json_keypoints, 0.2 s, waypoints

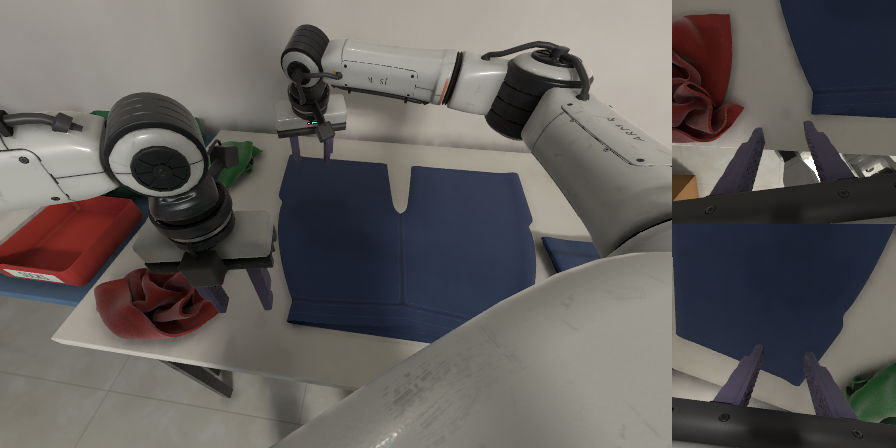R 629 -243 910, 34 -13 -93, 29 96 -3, 55. L 359 -4 911, -1 0 -100, -42 -91 0, 55. Base. Head -29 49. Camera 139 -37 1283, 58 -32 -75, -48 -88 0
{"right": {"points": [589.0, -227.7, 1021.9, 618.3, -279.0, 911.0, 640.3, -207.5, 909.0]}, "left": {"points": [359.8, -4.9, 1030.8, 343.2, -38.4, 910.8, 374.9, 29.5, 910.9]}, "base": [0.0, 0.0, 0.000], "head": [-0.499, 0.848]}

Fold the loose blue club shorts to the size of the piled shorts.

{"right": {"points": [623.9, -222.5, 1006.6, 659.2, -277.2, 899.4, 684.4, -208.4, 897.7]}, "left": {"points": [350.3, -36.3, 1017.7, 332.5, -68.3, 897.7, 368.7, -4.4, 897.7]}, "base": [-1.0, 0.0, 0.001], "head": [-0.497, 0.848]}
